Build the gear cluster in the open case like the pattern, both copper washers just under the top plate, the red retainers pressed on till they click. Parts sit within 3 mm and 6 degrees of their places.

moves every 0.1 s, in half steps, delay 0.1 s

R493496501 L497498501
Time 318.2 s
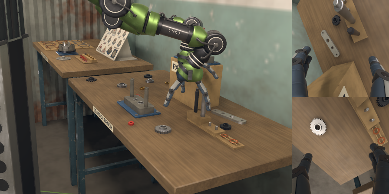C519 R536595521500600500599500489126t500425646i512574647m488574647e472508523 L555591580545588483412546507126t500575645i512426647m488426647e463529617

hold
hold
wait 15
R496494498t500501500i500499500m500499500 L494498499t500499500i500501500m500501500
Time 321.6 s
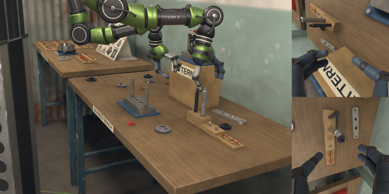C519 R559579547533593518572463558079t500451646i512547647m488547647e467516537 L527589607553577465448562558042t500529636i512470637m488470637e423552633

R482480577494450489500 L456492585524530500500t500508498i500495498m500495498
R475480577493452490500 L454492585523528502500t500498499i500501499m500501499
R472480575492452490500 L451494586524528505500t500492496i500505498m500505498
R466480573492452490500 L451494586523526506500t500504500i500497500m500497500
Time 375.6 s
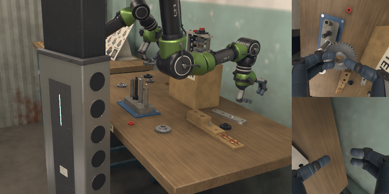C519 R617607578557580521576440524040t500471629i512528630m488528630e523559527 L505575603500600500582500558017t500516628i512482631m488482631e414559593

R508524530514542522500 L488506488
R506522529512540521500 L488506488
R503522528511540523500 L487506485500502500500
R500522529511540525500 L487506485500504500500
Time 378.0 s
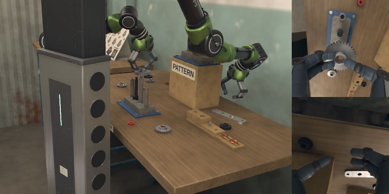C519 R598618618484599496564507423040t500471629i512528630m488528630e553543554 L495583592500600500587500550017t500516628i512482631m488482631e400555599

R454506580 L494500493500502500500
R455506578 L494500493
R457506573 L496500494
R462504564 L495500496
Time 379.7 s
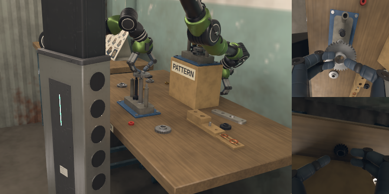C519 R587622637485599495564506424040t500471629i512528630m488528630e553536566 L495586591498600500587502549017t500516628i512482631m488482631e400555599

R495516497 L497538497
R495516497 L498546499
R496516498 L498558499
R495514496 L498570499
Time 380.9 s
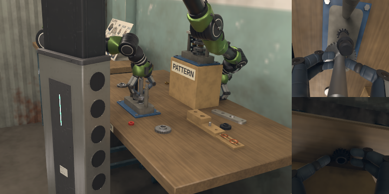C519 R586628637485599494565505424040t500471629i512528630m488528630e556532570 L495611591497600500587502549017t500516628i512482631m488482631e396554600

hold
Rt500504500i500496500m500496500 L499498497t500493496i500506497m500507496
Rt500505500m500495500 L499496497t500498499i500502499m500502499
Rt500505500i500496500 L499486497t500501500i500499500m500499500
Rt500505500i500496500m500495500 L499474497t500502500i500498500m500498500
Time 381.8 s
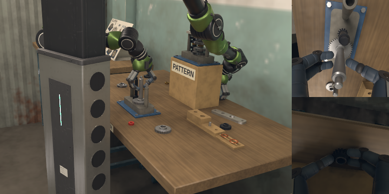C519 R586628636485599494565505424026t500478630i512521630m488521631e556532570 L495603591497600500587502549025t500520628i512478631m488478631e396554600

Rt500503499i500499500m500498499 L499406497t500504501
Rt500508497i500498498m500494498 L499424497m500500499
Rt500509496i500498498 L496452498
Rt500506497i500497498 Lt500501501
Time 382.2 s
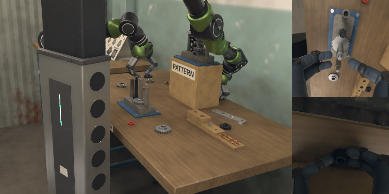C519 R586628637485599494565505424025t500479629i512520631m488521631e556532570 L495589591498600500587502549031t500524629i512476631m488476631e399555600

Rt500506497i500496498
Rt500507497i500495498m500493498
Ri500494497
Rm500493497
R499492497 L500494500t500498499i500501500m500501500
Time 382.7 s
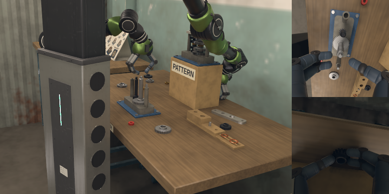C519 R586628637485599494565505424023t500480629i512520630m488521631e556532570 L494587591497600500587502549032t500525630i512476631m488476630e400555599

R502482496t500507497i500493497m500492497 L501486503t500495498i500504499m500503499
R505472489t500507497i500494498m500493497 L503480512500498500500t500498499i500501500m500501500
R516460481t500509496i500494498m500493497 L505480522t500495498i500504499m500504499
R524456463t500507497i500496499m500495498 L508482535501496498500t500501501i500500501m500500501
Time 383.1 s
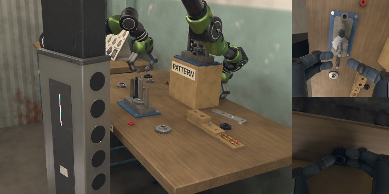C519 R587626636485599494565505424020t500481628i512519630m488519630e555534568 L495585592497600500587502549027t500522628i512478630m488478630e400555599

R535460439 L511488547501494498500
R542468423t500508496i500495498m500494498 L514494560501492498500
R548476412t500509495i500494497m500493497 L516500565500490500500
R551482405i500493497m500492497 L516504569502490501500
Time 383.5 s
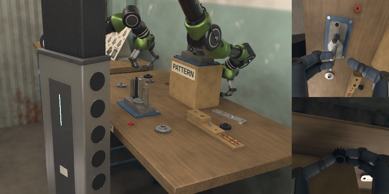C519 R594619625485599494565505424020t500482628i512519630m488520631e553541558 L497583601498600500585502553027t500523629i512478631m488478631e402556594

R555484395t500510495 L517506572503490499500
R556486394500496496500 L517510572503490499500
R555490400502486486500 L517510572501490498500
R547496418504476478500 L516512569501492498500
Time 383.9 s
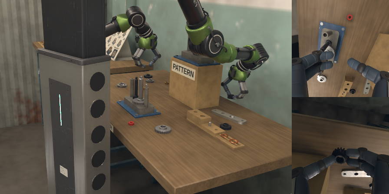C519 R603617608488599495567504426020t500482628i512519631m488520631e553545549 L501585613498600500582502558028t500523629i512478631m488478631e407557590

R535502443505470471500 L516512571501492498500
R528502464506466468500 L516514571501492498500
R520504476505464465500 L516516571503490499500
R517500482505464465500 L516516571502490501500
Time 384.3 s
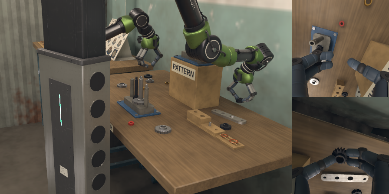C519 R609618601503600497577496437020t500482628i512519631m488520631e550548545 L503587623498600500579502561028t500523629i512478631m488478631e411558588

R515498483504462467500 L516516569502490501500
R512494484504462469500 L518516570501490498500
R512492484503462470500 L516518569501490498500
R508490484503464470500 L516518571501490498500
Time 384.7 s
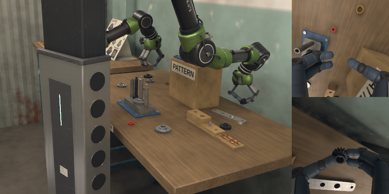C519 R612618598523597503588481456020t500482628i512519631m488520631e543552541 L507590636498600500575501566028t500523629i512478631m488478631e420559589

R507486485502464472500 L516518571501492498500
R503484484502462472500 L516516571503492499500
R502482486499462473500 L516516569503492499500
R500482485499462473500 L516518569501490498500
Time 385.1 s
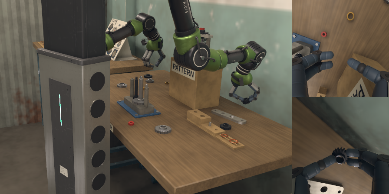C519 R614615596537592511591467475020t500482628i512519631m488520631e537555538 L510593648499600500572501569028t500523629i512478631m488478631e426560592

R499480484499462473500 L516518569500490500500
R495478482497462474500 L516520569500490500500
R493476481497462474500 L516518569503490499500
R491476482494462475500 L516518569503492499500
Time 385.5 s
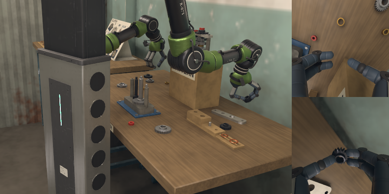C519 R614613594545587518589455492020t500482628i512519631m488520631e533556535 L512596658499600499569501573028t500523629i512478631m488478631e432560595

R489474482494460475500 L516518569501492498500
R486472483493460477500 L516520569501492498500
R482470481493460477500 L516520569501490498500
R481468478490458478500 L516520569503490499500
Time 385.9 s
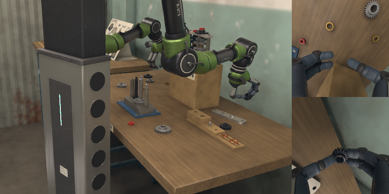C519 R612608591553581527580442515020t500482628i512519631m488520631e526558530 L516600671499600500565501576028t500523629i512478631m488478631e439559602

R478468476489458477500 L516518569502490501500
R476466476489458477500 L516520569500490500500
R472466474488458479500 L516518569501490498500
R470466470485456480500 L516520569501492498500
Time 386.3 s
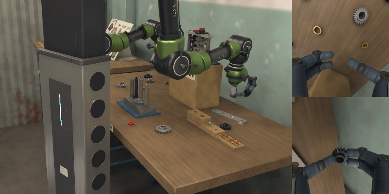C519 R609603588555576534568435534020t500482628i512519631m488520631e521559527 L518603681499600500561501579028t500523629i512478631m488478631e444558607

R468464470483456479500 L516520569501492498500
R465464466482456481500 L517520568503492499500
R463464465482458481500 L515520567503490499500
R460462462482458483500 L514518564503490499500
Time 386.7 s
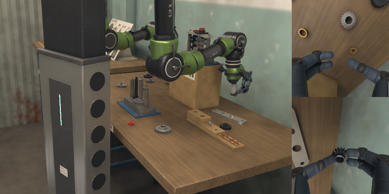C519 R604597583553573542547433557020t500482628i512519631m488520631e512560521 L522607693500600500556500583028t500523629i512478631m488478631e451554617

R459462459479460484500 L514516560501492498500
R462464463480462486500 L511512552501494498500
R467470467482468487500 L508510539500496500500
R476478476486478491500 L505506527500496500500
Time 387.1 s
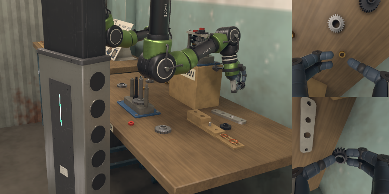C519 R598591577550574545527437573020t500482628i512519631m488520631e506560516 L524609702500600500553500585028t500523629i512478631m488478631e456551623

hold
R493494492
hold
hold
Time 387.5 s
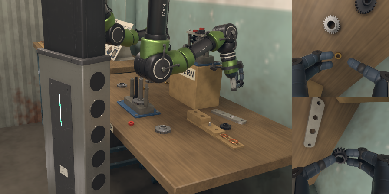C519 R596590575549574545522439576020t500482628i512519631m488520631e504560515 L524610704500600500552500585028t500523629i512478631m488478631e457550625

hold
B499503498
B495511490
B491523479
L493498501 B486535469
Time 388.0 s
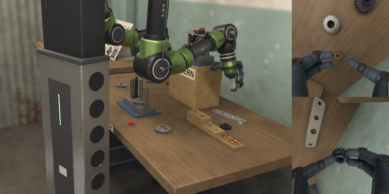C519 R595590574550575544523439576020t500482628i512519631m488520631e502560515 L525610704500600500553500585028t500523629i512478631m488478631e456550626

L489498504501500498500 B482545460
B480552453
B478557448
L500500500 B477560446
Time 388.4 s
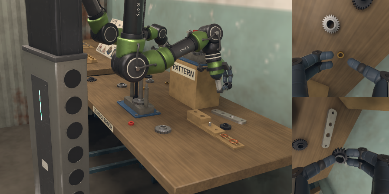C519 R579590565555574539532439573020t500482628i512519631m488520631e480559517 L524610702500600500562500578028t500523629i512478631m488478631e447550632

B478560445
B479557448
B481551453
B483544460
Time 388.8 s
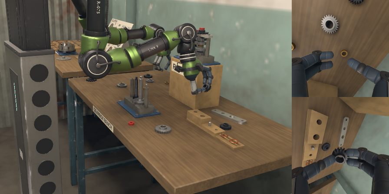C519 R556590556560574529543439567020t500482628i512519631m488520631e451560524 L524610700500600500574500567028t500523629i512478631m488478631e437550643

Rt500510494 B487534469
B491523479
B495510490
hold
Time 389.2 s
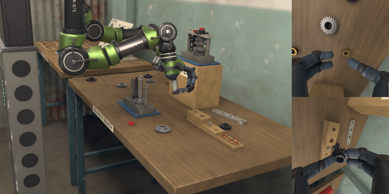C519 R541590553563574523549439562020t500482628i512519631m488520631e435560531 L523610699501600500580500560028t500523629i512478631m488478631e432550650

hold
hold
hold
hold
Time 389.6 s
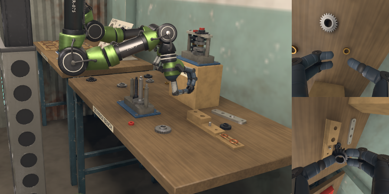C519 R542590551563575523550439562020t500482628i512519631m488520631e434560531 L525610698500600500580500559028t500523629i512478631m488478631e432550650

hold
hold
hold
hold
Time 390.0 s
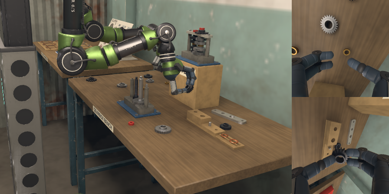C519 R541590552563574523549439562020t500482628i512519631m488520631e433560531 L524610698500600500580500559028t500523629i512478631m488478631e431550650

R497498507497492501500
R493494521495484502500 L498500499
R488492536490474502500 L498502499
R485490546487466500500 L500502500
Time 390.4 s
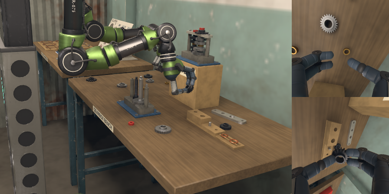C519 R541590553561575524548440564020t500482628i512519631m488520631e434560531 L524610698500600500580500559028t500523629i512478631m488478631e432550650

R484490550486462502500 L502502501
R481490551484460501500 L502502501
R480492552486460502500 L501504498
R478492552484460501500 L501504498
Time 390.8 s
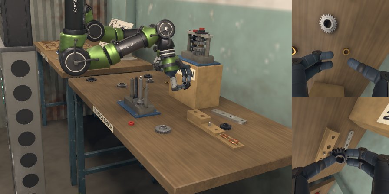C519 R539589561555578530534446577020t500482628i512519631m488520631e435560530 L524610698500600500580500559028t500523629i512478631m488478631e432549650

R476492551484460501500 L501504498
R474490547484460501500 L502504501
R473492545485460504500 L502506501
R471492544485460504500 L503506499
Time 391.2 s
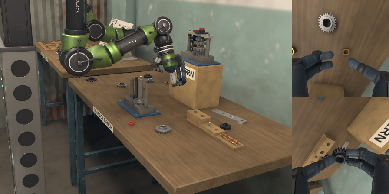C519 R535587570546582534514455588020t500482628i512519631m488520631e437560530 L525612698500600500580500559028t500523629i512478631m488478631e433549651

R471492544484460501500 L503506499
R469492543484462501500 L504506500
R470492541484462501500 L504506500
R468494540484462501500 L504506500
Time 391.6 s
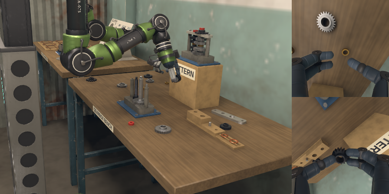C519 R530587577537586536495463593020t500482628i512519631m488520631e438560530 L526613699500600500580500559028t500523629i512478631m488478631e434548651

R467494538484462501500 L504506500
R464494539484462501500 L504506500
R463492536481462502500 L504508500
R462492535481460502500 L504510500
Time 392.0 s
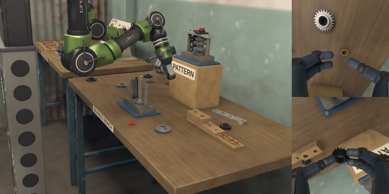C519 R525586583530589535477471593020t500482628i512519631m488520631e439560530 L527614699500600500580500559028t500523629i512478631m488478631e435548651

R461494532482460501500 L504510500
R461494532482460501500 L504508500
R460494530482462501500 L504508500
R460494530482462501500 L504506500
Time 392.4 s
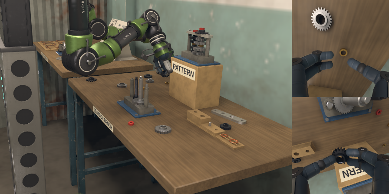C519 R519585588522593531457481588020t500482628i512519631m488520631e440560531 L528616699500600500580500559028t500523629i512478631m488478631e436547652

R459494527482460501500 L504506500
R457494526482460501500 L504506500
R456496524480460500500 L505506498
R456496524480460500500 L505506498
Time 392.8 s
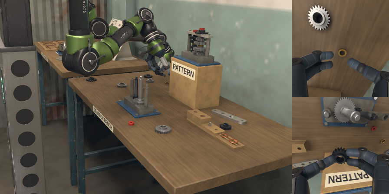C519 R512584594515596524437490577020t500482628i512519631m488520631e441560531 L529617699500600500580500559028t500523629i512478631m488478631e437546652

R457496522480460500500 L503506499
R455498521481458498500 L503506499
R454500518481458498500 L503504499
R453502516481458498500 L503504499
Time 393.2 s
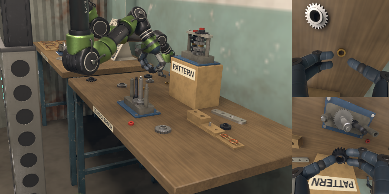C519 R505584597511598516421499561020t500482628i512519631m488520631e441560531 L530619699500600500580500559028t500523629i512478631m488478631e438546653

R453504516481458498500 L503502499
R456506515482458496500 L503502499
R457510513484460497500 L501504498
R460512510486462496500 L501504498
